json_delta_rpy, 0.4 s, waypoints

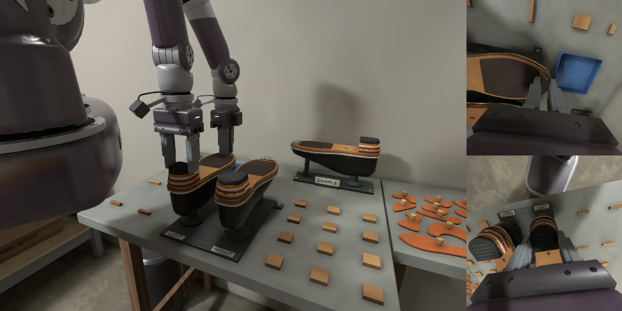R 281 43 167, -1 0 -100, -52 86 1, 52. L 464 160 138, -1 1 -100, 85 52 0, 18. Base. Camera 107 -452 359, 50 80 -32, 85 -53 -1

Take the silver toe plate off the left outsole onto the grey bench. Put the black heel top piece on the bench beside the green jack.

{"right": {"position": {"x": 1.4, "y": -2.4, "z": 27.3}, "rotation": {"roll": 0.0, "pitch": -0.1, "yaw": 0.0}, "grip": 0.45}, "left": {"position": {"x": 0.1, "y": 2.5, "z": 27.0}, "rotation": {"roll": 0.1, "pitch": 0.0, "yaw": -0.1}, "grip": 0.00}}
